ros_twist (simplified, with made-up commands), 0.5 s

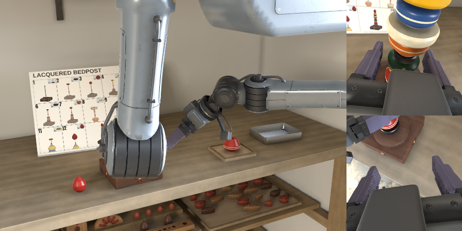R 438 8 140, 57 41 -71, 59 -81 0, 94. L 550 118 139, 88 -40 -26, -41 -91 0, 72. Base. Camera -583 509 566, 86 -41 -30, -43 -90 -2

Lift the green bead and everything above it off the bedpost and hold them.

right_twist: {linear: {x: 0.000, y: 0.000, z: 0.000}, angular: {x: 0.00, y: 0.00, z: 0.00}}
right_gripper: {position: 0.077}
left_twist: {linear: {x: 0.001, y: 0.000, z: -0.001}, angular: {x: 0.00, y: 0.00, z: 0.00}}
left_gripper: {position: 0.035}
cmd_vel: {linear: {x: 0.000, y: 0.000}, angular: {z: 0.000}}
